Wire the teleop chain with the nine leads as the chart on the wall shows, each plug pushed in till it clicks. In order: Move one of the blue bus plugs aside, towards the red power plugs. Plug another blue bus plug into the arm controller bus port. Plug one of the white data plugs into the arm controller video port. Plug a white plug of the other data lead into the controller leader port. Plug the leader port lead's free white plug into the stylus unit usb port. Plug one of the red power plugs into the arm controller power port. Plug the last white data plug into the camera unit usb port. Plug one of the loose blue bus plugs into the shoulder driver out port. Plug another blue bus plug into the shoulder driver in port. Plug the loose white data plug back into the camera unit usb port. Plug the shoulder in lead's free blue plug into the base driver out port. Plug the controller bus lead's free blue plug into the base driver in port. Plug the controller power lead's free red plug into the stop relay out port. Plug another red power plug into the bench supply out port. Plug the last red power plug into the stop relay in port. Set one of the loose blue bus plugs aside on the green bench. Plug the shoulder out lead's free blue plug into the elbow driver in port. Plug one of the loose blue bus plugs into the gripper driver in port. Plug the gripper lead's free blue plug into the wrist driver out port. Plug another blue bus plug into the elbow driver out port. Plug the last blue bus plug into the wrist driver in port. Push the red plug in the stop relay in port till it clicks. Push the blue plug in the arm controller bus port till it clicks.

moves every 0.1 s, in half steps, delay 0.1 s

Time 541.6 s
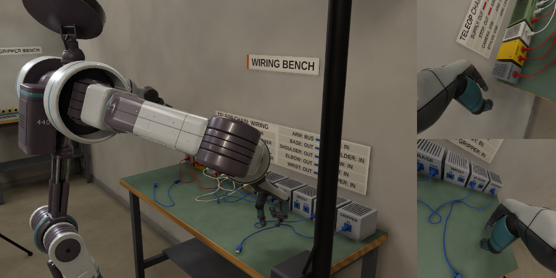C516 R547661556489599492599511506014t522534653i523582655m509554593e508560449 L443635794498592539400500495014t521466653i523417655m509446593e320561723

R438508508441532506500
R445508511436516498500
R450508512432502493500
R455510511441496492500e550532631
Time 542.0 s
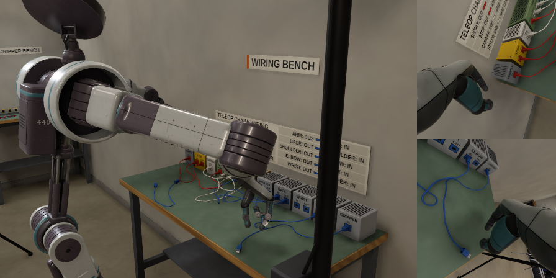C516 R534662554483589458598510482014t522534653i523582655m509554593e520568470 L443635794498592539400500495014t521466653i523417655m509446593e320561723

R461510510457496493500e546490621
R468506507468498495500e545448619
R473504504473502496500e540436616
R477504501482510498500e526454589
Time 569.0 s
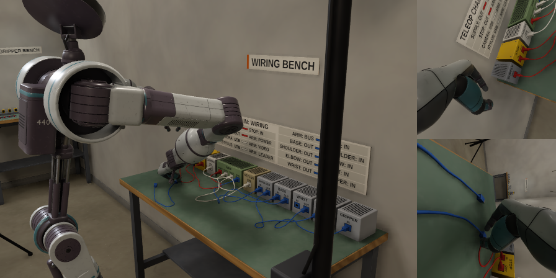C516 R450680708535571561414498552008t522538653i523578654m509554592e511574589 L443635794498592539400500495014t521466653i523417655m509446593e320561723

R502508499
hold
hold
hold
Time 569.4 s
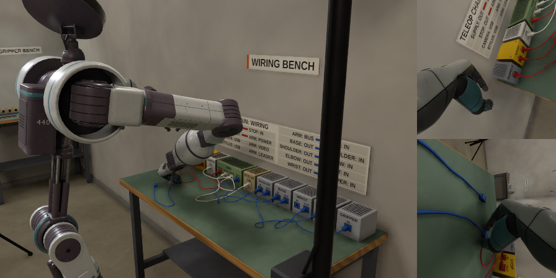C516 R450681708536570562414498552011t521536653i523580655m509554593e511576588 L443635794498592539400500495014t521466653i523417655m509446593e320561723

hold
Rt500501500i500499500
R499500503t500504500i501496500
hold
Rt500504500i501496500
R502502499t500503500i500495500
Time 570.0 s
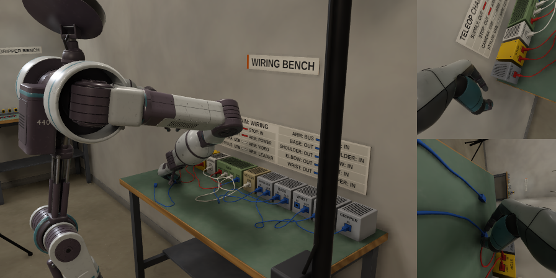C516 R450681709535570562414498552007t522539653i524578655m509554593e511576589 L443635794498592539400500495014t521466653i523417655m509446593e320561723

R502502499t500503500
Rt500503500i501494500
Rt500501500i501496499
R503498501t500506498i501491497m500500497
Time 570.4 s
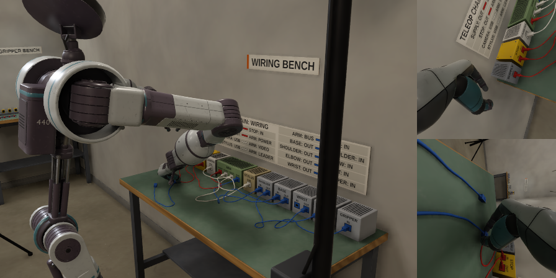C516 R450681709535570562414498552003t522541653i523576656m509554593e511576588 L443635794498592539400500495014t521466653i523417655m509446593e320561723

R503492501t501512496i502486495m500499496
R500482500t501511496i502488496m500499496
R498476501t500506498i501494498m500500496
R500472500t500504499i501495498m500500496
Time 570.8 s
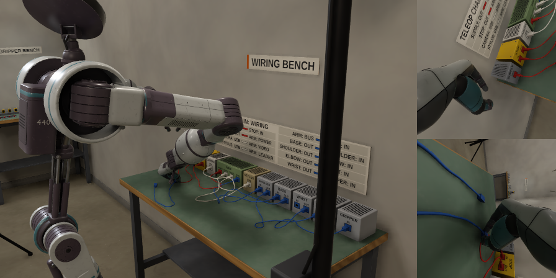C516 R450679709535570561414498552001t522542653i524574655m509554590e512574589 L443635794498592539400500495014t521466653i523417655m509446593e320561723

R500474500m500500496
R500478500m500500496
R500484500m500500496
R500490500
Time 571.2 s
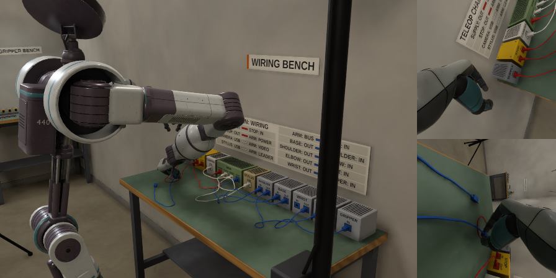C516 R450674709536570561414498552002t521541653i524574654m509554584e512569589 L443635794498592539400500495014t521466653i523417655m509446593e320561723

Rm500501497
hold
hold
R508490487500502500500t501509498i501492498m500501499
